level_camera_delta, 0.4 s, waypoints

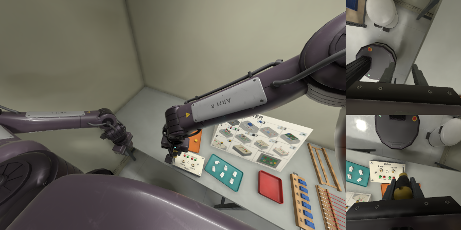R 11 541 213, -1 100 -1, -98 0 19, 33. L -258 653 270, 0 100 0, 23 0 97, 42. Base. Head 20 50. Camera 756, 0 77 64, 100 0 0

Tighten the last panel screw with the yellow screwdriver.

R501510500500499500468 L500500500 B500500500
